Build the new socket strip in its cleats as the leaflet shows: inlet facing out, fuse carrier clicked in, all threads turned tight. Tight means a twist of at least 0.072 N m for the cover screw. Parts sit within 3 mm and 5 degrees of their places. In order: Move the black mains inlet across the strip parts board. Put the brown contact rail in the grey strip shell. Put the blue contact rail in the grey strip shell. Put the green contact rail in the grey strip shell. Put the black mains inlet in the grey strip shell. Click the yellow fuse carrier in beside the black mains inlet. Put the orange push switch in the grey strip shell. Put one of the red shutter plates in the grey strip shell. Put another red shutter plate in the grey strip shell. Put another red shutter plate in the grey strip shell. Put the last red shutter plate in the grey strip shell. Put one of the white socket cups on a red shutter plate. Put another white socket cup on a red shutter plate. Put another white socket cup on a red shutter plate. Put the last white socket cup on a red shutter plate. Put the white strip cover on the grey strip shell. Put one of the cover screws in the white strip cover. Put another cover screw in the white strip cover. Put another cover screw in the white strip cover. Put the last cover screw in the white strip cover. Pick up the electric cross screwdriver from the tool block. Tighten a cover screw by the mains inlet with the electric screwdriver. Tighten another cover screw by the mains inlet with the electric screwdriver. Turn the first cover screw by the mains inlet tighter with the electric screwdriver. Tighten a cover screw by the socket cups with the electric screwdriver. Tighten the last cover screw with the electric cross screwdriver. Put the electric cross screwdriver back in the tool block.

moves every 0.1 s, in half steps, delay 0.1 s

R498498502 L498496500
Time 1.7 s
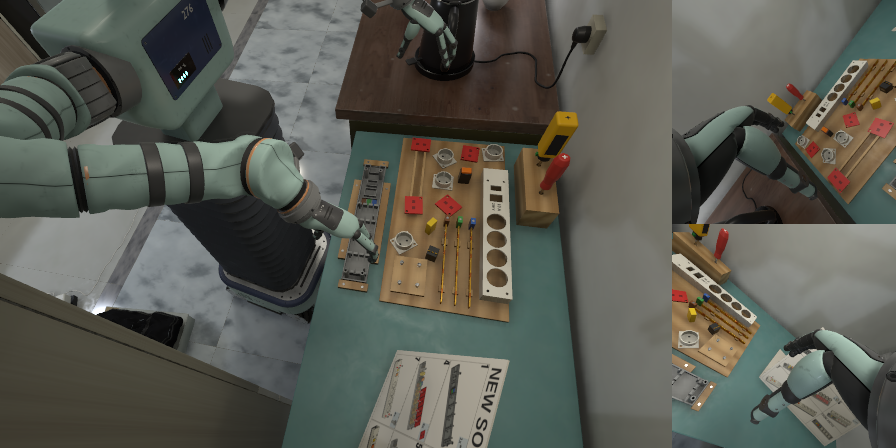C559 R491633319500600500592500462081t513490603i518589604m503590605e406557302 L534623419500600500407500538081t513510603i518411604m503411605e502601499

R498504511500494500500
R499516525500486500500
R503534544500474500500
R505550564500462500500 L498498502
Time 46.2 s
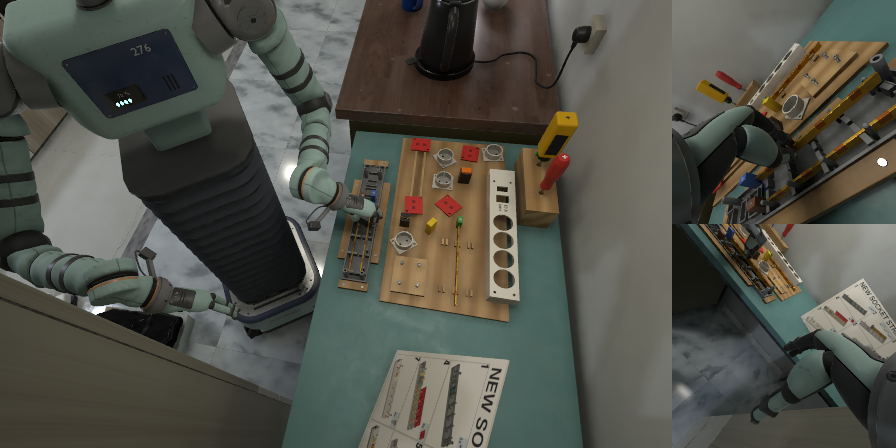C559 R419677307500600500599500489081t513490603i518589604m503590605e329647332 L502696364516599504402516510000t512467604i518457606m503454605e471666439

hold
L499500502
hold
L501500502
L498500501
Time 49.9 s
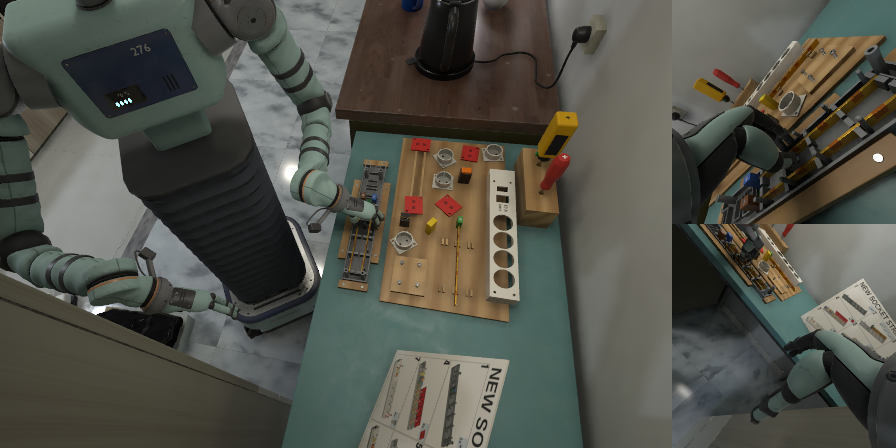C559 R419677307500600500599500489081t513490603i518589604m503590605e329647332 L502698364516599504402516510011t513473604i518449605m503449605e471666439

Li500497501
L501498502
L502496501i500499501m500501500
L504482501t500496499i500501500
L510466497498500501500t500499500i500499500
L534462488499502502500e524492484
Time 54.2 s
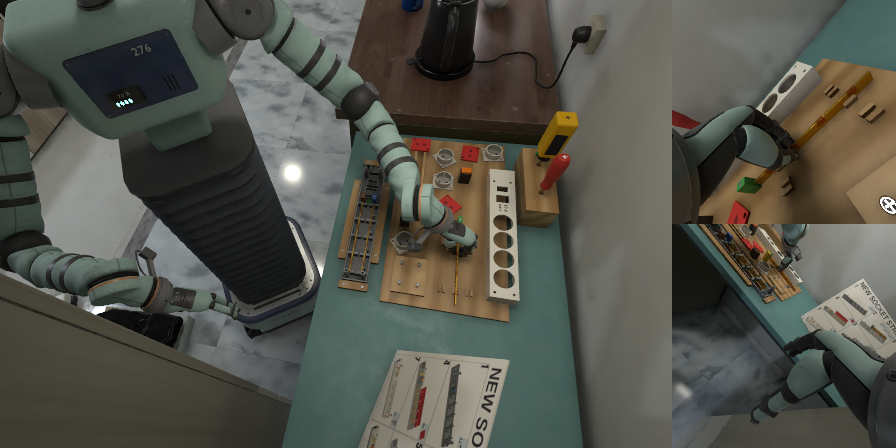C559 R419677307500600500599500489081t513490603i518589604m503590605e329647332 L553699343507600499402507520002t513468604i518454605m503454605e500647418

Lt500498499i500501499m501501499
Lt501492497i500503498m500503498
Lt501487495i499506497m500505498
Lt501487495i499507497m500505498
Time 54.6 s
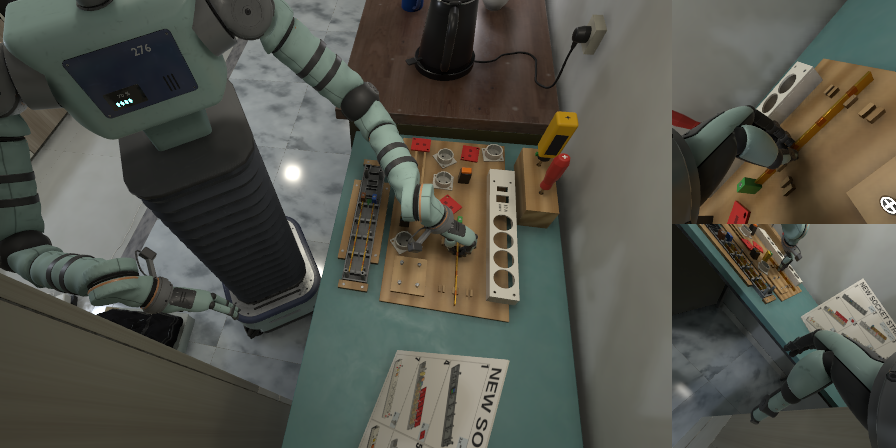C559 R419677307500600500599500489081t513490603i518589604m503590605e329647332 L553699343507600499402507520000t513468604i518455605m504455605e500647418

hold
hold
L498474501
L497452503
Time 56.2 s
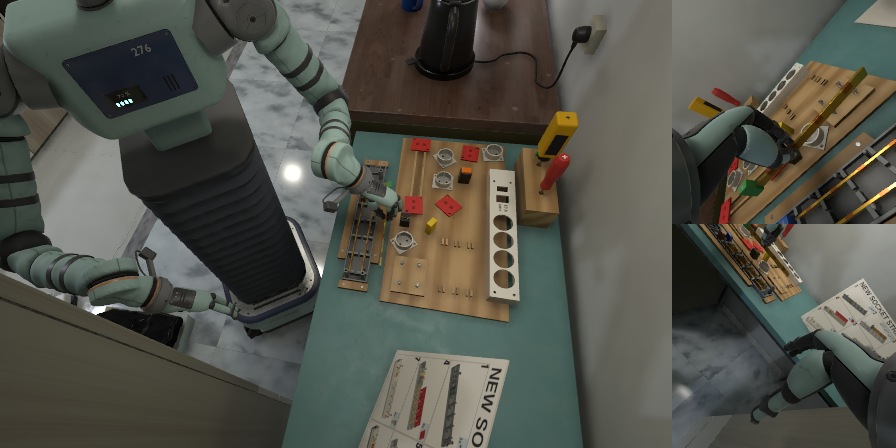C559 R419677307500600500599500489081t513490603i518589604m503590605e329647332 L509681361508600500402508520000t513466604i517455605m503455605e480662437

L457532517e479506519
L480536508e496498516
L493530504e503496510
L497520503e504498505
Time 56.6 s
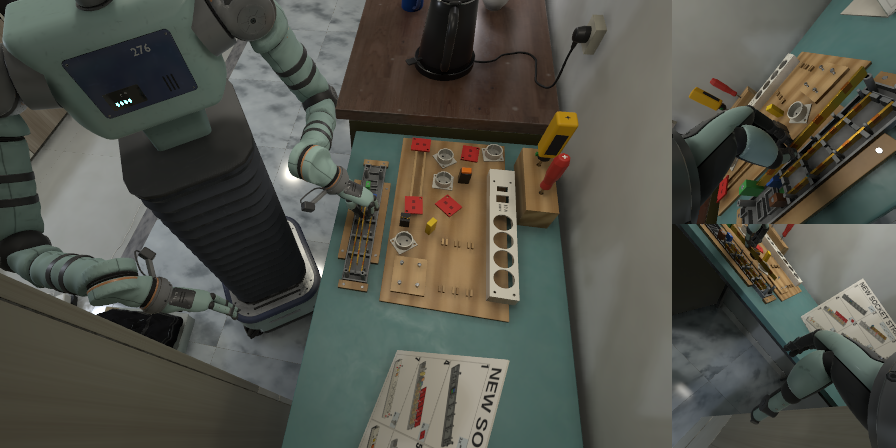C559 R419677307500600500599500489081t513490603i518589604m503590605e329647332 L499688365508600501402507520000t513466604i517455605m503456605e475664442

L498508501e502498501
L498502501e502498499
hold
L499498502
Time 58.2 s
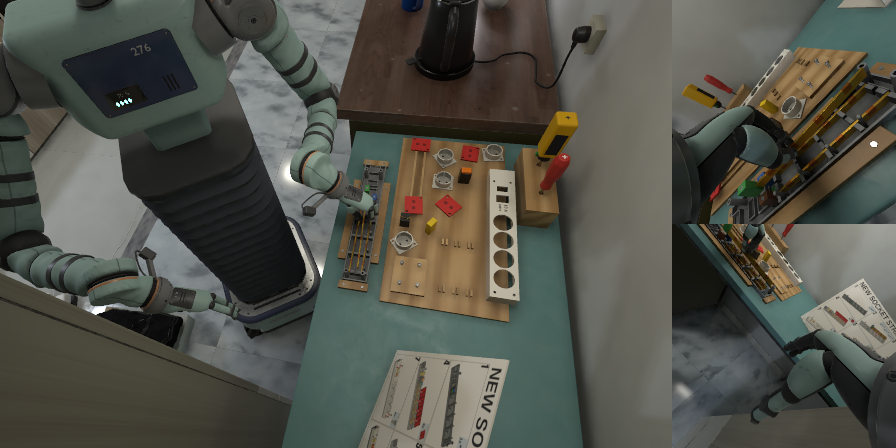C559 R419677307500600500599500489081t513490603i518589604m503590605e329647332 L499692365507600501402507520000t513467604i517455605m504456605e475663443

L500504500505504496500
L500508500
L499510502
L499510502
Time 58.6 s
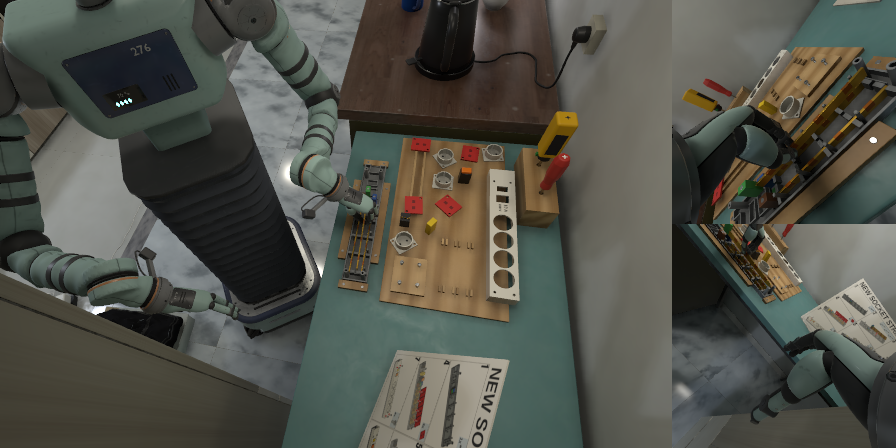C559 R419677307500600500599500489081t513490603i518589604m503590605e329647332 L499693365509599505403508523000t513467604i517455605m504456605e476663442

L498510501
L498506501
L501502502
L501500502
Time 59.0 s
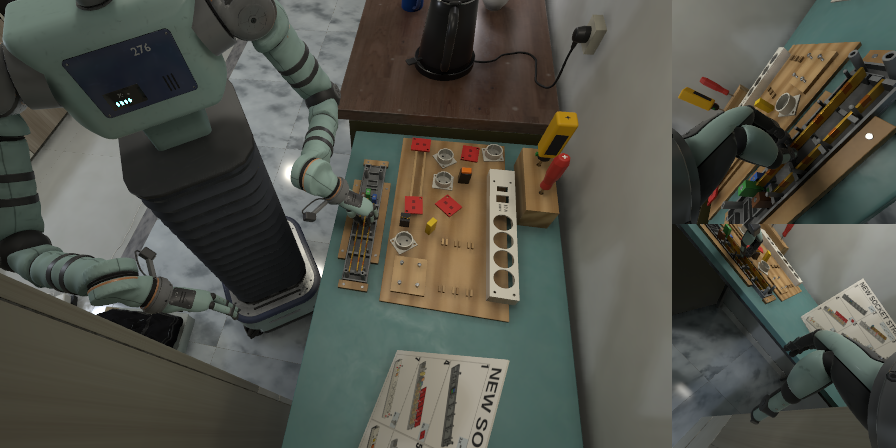C559 R419677307500600500599500489081t513490603i518589604m503590605e329647332 L499696365509599505403508523000t513467604i517455605m504456605e476663443

hold
hold
L496496501499504498500
L494496502498506499500
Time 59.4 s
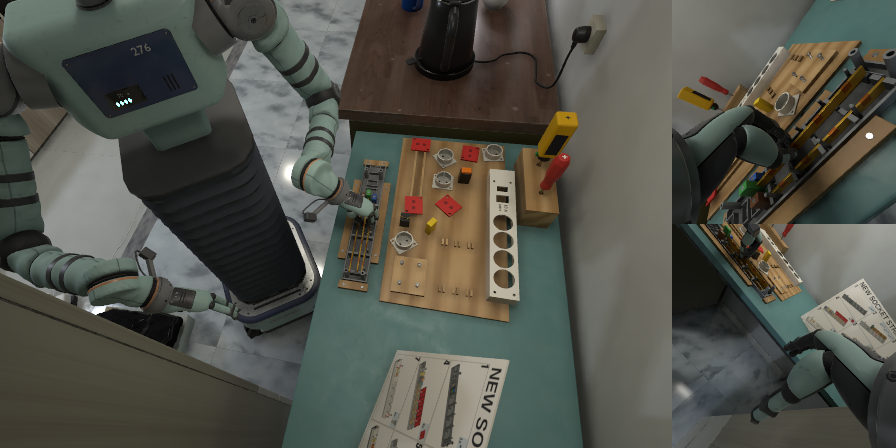C559 R419677307500600500599500489081t513490603i518589604m503590605e329647332 L500696365509599505403508523000t513467604i517455605m504456605e477663443

hold
L499500502
hold
L498500501
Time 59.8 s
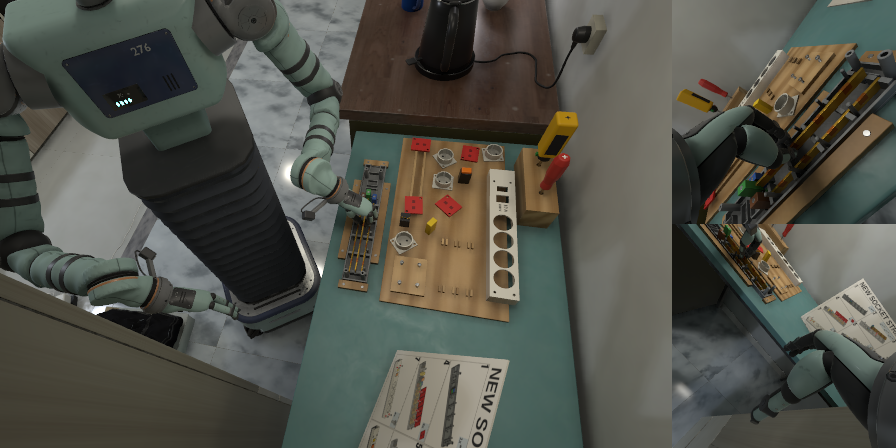C559 R419677307500600500599500489081t513490603i518589604m503590605e329647332 L499696365510599503404509525000t513467604i517455605m504456605e478662444

L500500500
hold
L501498502
L499498502
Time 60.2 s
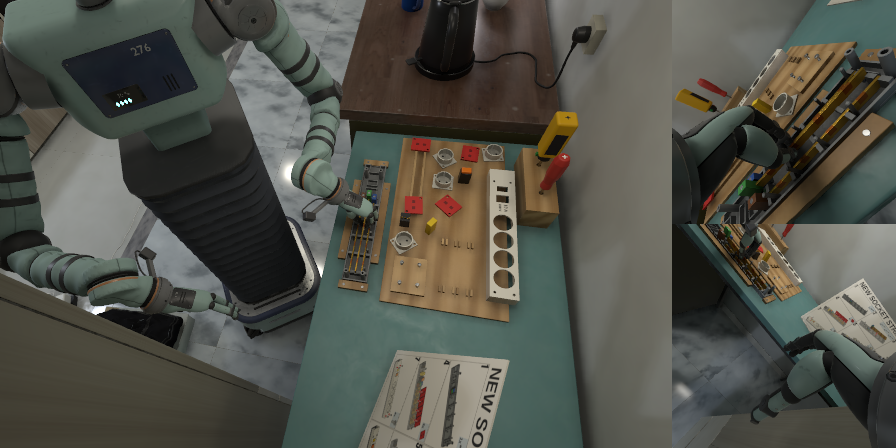C559 R419677307500600500599500489081t513490603i518589604m503590605e329647332 L499697365510599503404509525000t513467604i517455605m504456605e478662444

L496498501
L494498502
hold
L501498502
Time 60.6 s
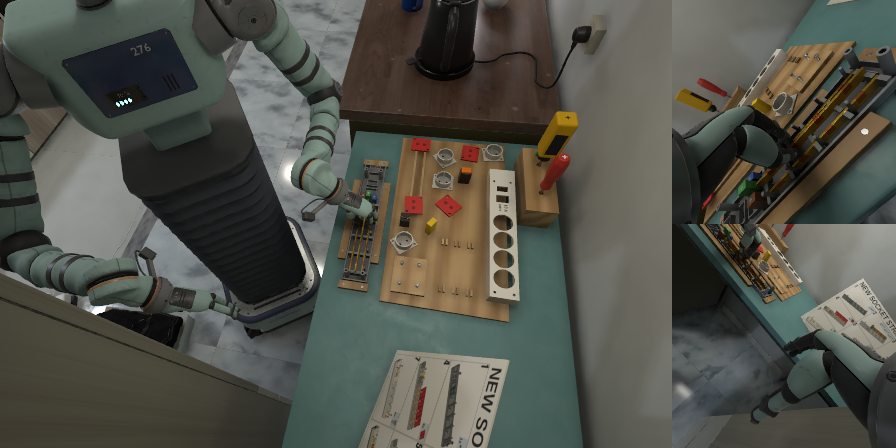C559 R419677307500600500599500489081t513490603i518589604m503590605e329647332 L499697365510599503404509525000t513467604i517455605m504456605e478662444

hold
L500498500
hold
hold
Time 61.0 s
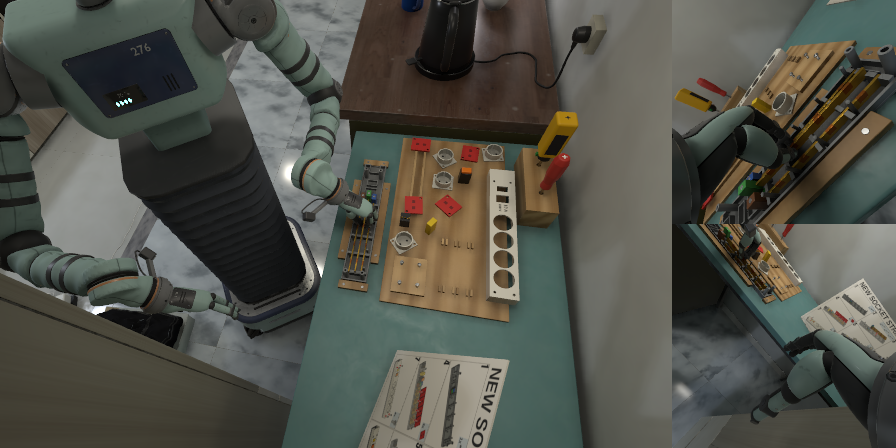C559 R419677307500600500599500489081t513490603i518589604m503590605e329647332 L499698365510599503404509525000t513467604i517455605m504456605e478662444

hold
L499500502501498502500
L501502502499498502500t501491497i500505498m500504498
Lt500497499i500502499m500501499
Lt500501500i500499500m500499500
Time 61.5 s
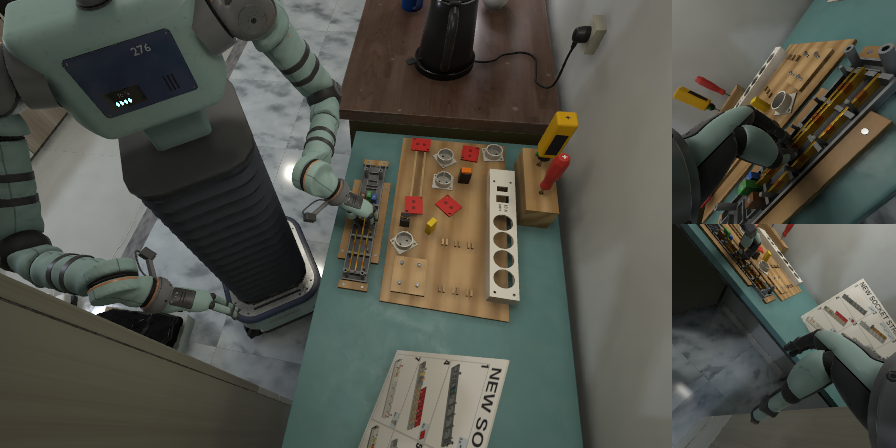C559 R419677307500600500599500489081t513490603i518589604m503590605e329647332 L499698365509600503403508524000t513467604i517455605m504456605e478662444

L499498502t500501500i500499500m500499500
Lt500502500i500498500m500498500
Li500498500m500498500
Lt500502500m500498500
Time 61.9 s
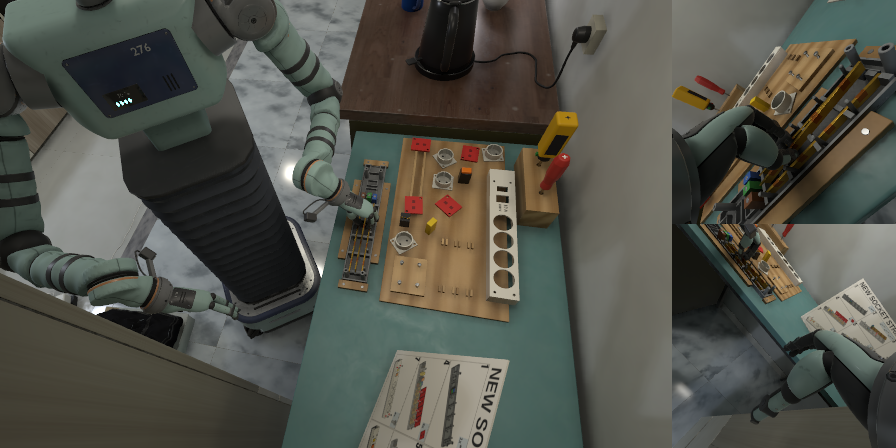C559 R419677307500600500599500489081t513490603i518589604m503590605e329647332 L499698365508600503403508524002t513468604i518454605m504454605e478662444

Lm500498500
Lt500503500m500497500
L498496501501500502500m500497501
Lt500504500
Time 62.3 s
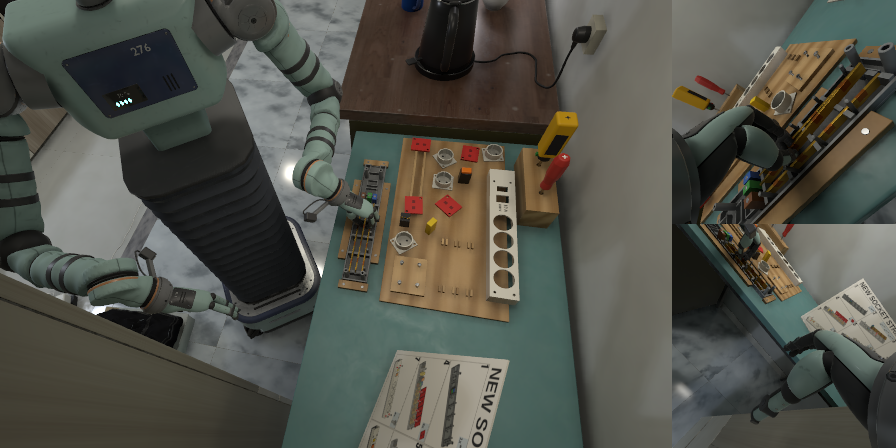C559 R419677307500600500599500489081t513490603i518589604m503590605e329647332 L499698365509600503403508524002t513468604i518453604m504453604e478662444

L498498501500500500500t500504501i500498500
hold
L499494502t500508502i499495501m501492502e508498500
L501476502t500517501i499487500m501486501
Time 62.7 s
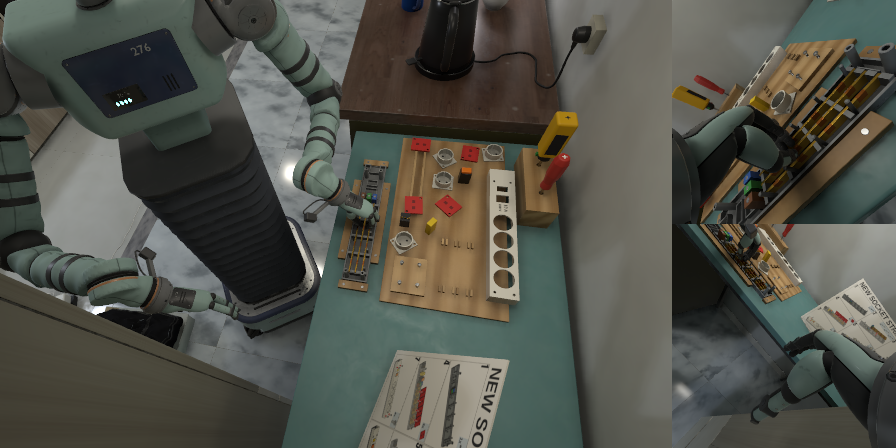C559 R419677307500600500599500489081t513490603i518589604m503590605e329647332 L499698365508600503403507524003t513468603i517452604m504453604e477662444

L507458502t499523500i500481500m500481500
L530446503499498502500t499514500i501489500m499489500
L556444504497498505500t500503500i501496501m499497500e525488494
L580462507498496507500t500497500i501501500m499502500e546476501
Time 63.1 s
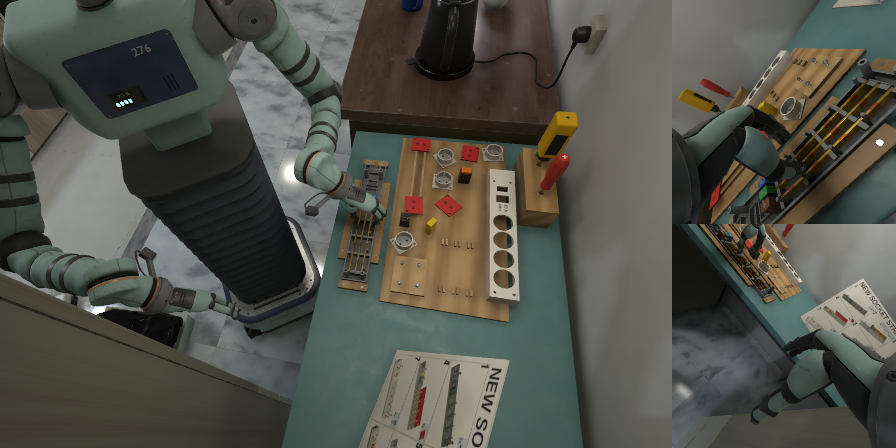C559 R419677307500600500599500489081t513490603i518589604m503590605e329647332 L502691365507600503403506524039t513488604i517436605m504435605e478662443

L592484508498496507500t500496500i500502500
L581496507497496505500i500501500
L558502505497498505500
L530506503
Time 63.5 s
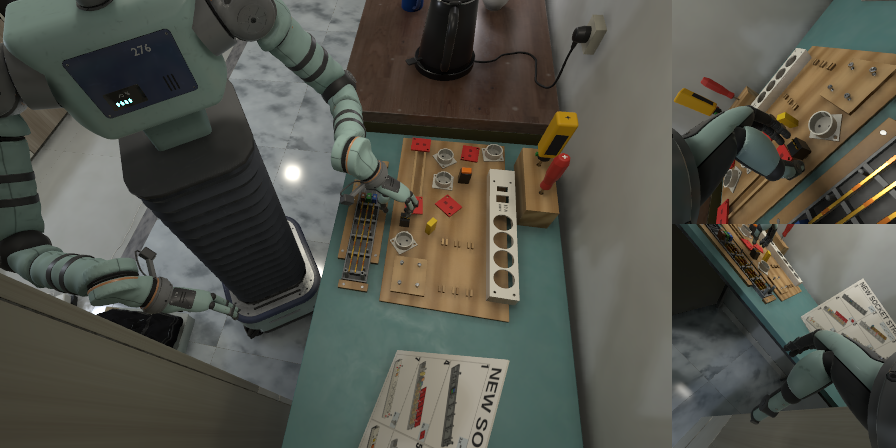C559 R419677307500600500599500489081t513490603i518589604m503590605e329647332 L520686366501600501402501521035t513484604i518437605m503437605e488657444

L509508502
L499508502
hold
L498500501
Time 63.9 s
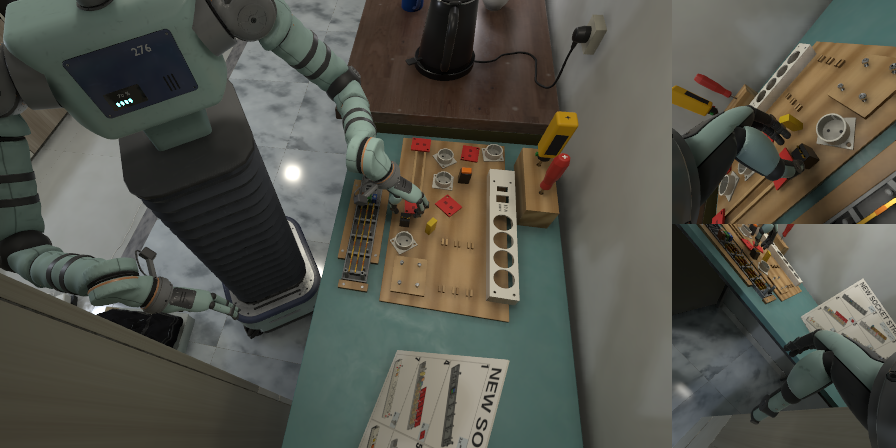C559 R419677307500600500599500489081t513490603i518589604m503590605e329647332 L525689366500600501402500521034t513484604i518437605m503437605e490655445

hold
hold
hold
L497508503498502501500
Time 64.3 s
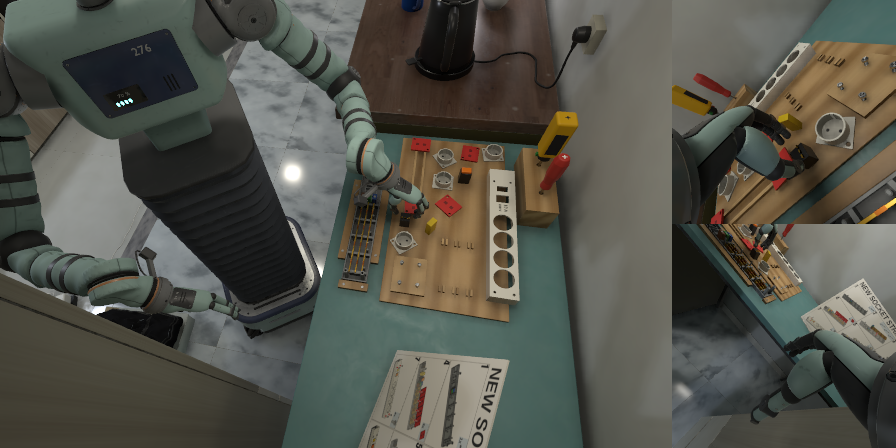C559 R419677307500600500599500489081t513490603i518589604m503590605e329647332 L525689366500600501402500521034t513484604i518437605m503437605e490655445

L497522503
L499524502498502499500
L499520502
L499514502500502500500
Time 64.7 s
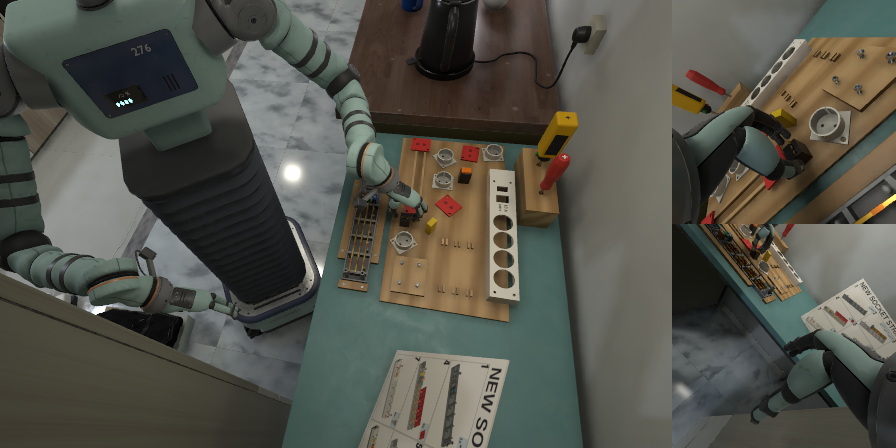C559 R419677307500600500599500489081t513490603i518589604m503590605e329647332 L525694367500600499403500522034t513484604i518437605m503437605e490655446

L498506501
Le506496500
hold
hold
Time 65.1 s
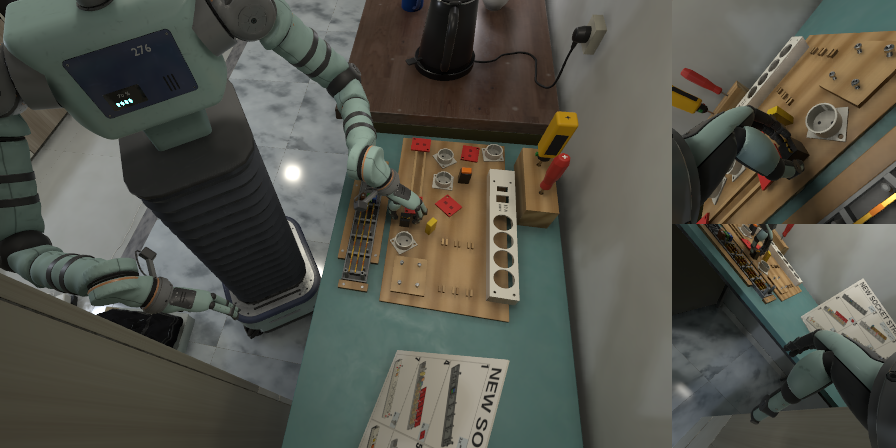C559 R419677307500600500599500489081t513490603i518589604m503590605e329647332 L525696367500600500403500523034t513484604i518437605m503437605e491655447

Lt500498500i500502500m500503500
Lt500493500i500508500m500508500
Li500507500m500506500
Li500503499m500501499
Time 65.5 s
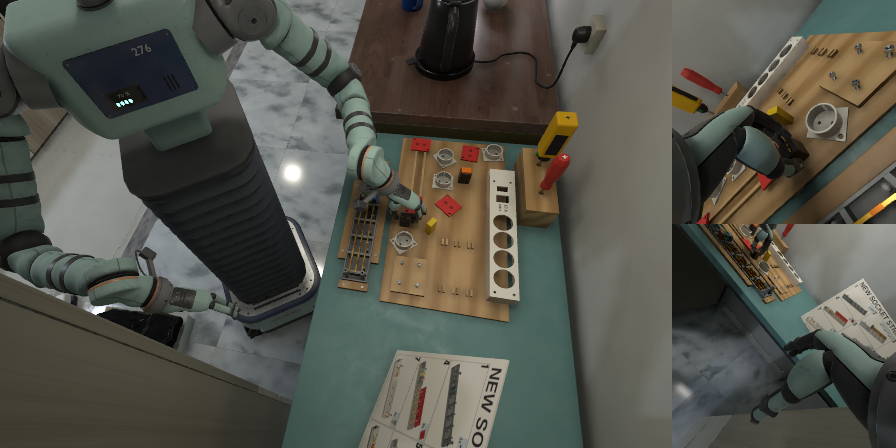C559 R419677307500600500599500489081t513490603i518589604m503590605e329647332 L525696367500600499403500523025t513480604i518442605m503442605e491654447

Lt500500501i500502500m500502500
Lt501500500i500501500m500501500
Lt501492498i500506499m500503499
Lt501485495i499510497m500505498
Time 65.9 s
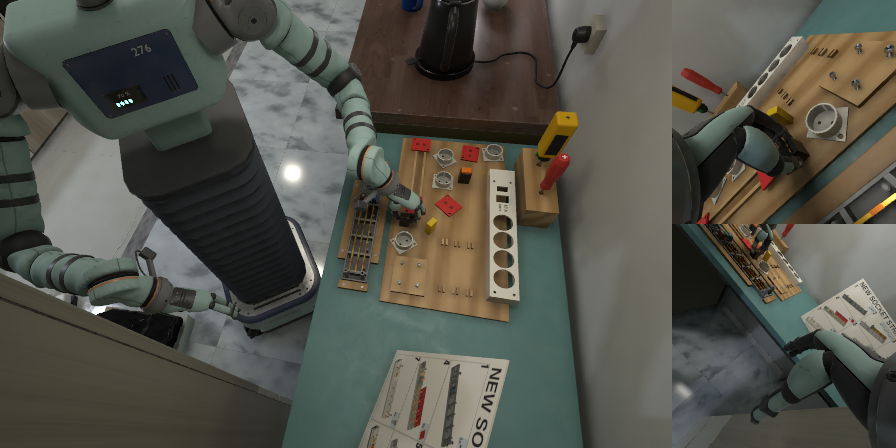C559 R419677307500600500599500489081t513490603i518589604m503590605e329647332 L525696367500600499403500523022t513479605i518444605m503444605e491654447

Lt501482494i499511496m500506498
Lt501484495
Lt501484495i500512496m500506498
Li500512497
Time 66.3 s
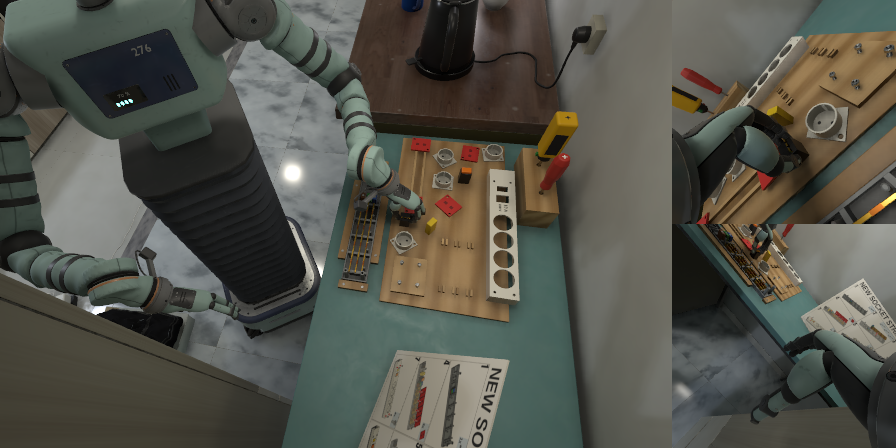C559 R419677307500600500599500489081t513490603i518589604m503590605e329647332 L525696367500600499403500523019t513477604i517445605m503445605e491654447

hold
L498494501
L499476502
L495456506
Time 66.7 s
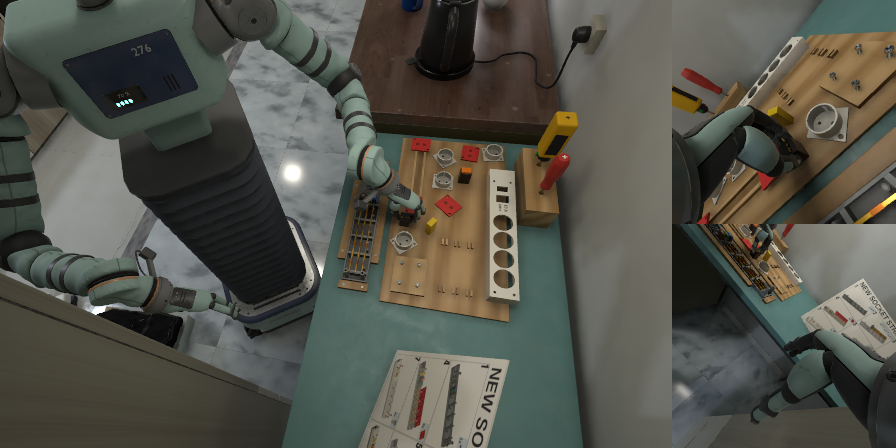C559 R419677307500600500599500489081t513490603i518589604m503590605e329647332 L525695367500600500403500523019t513477604i518445605m503445605e491654447

L490440522501498502500
L482436543502498501500
L473454569507498502500e485494548
L467478590509498503500
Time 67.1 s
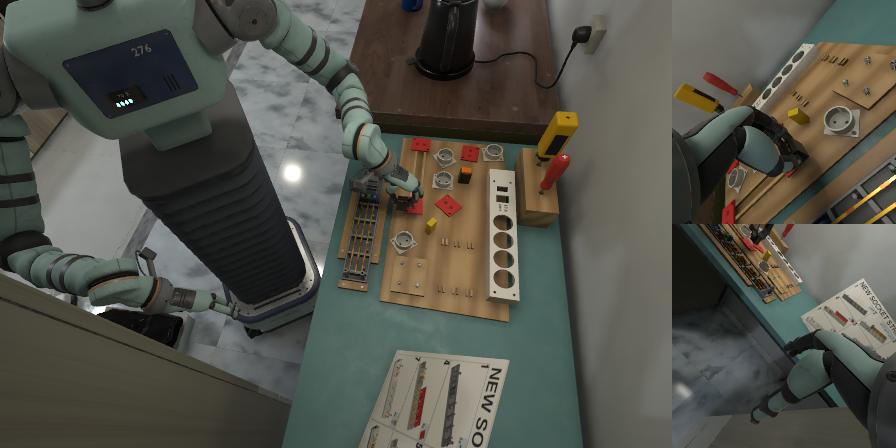C559 R419677307500600500599500489081t513490603i518589604m503590605e329647332 L522683373499600501402499522019t513477604i518445605m503445605e489655450

L465492598508498506500
L464498601508498506500
L463498599510498505500e463470586
L463502593510498505500e465462584
